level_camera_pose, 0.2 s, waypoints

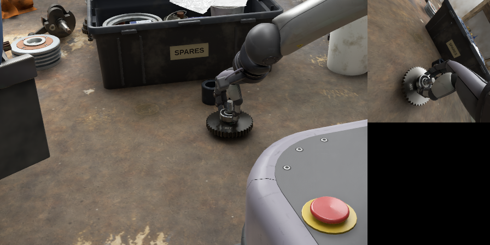R 70 517 907, 0 100 1, -45 -1 89, 32, tips 12 18 104, 18 62 106, 3 62 105, -10 55 102. Camera 561, -2 51 86, 100 4 0
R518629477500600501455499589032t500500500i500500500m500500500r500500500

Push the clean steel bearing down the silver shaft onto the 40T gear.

R518631477500600501455499589017t503530489i499481494m501489497
